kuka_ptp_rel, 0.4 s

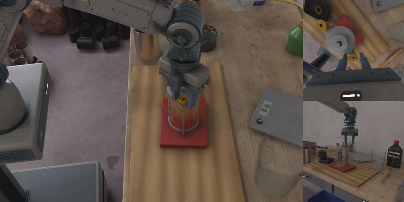R joints 18 29 1 80 0 71 118, 595 -170 193, 0 0 -100, 70 -71 0, 38. Torso joints 530. Camera 502 -737 868, 2 65 -76, 99 -10 -6

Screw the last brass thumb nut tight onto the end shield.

PTP_REL {A1 -0.16, A2 -1.27, A3 -0.16, A4 -0.69, A5 -0.02, A6 0.94, A7 0.02}
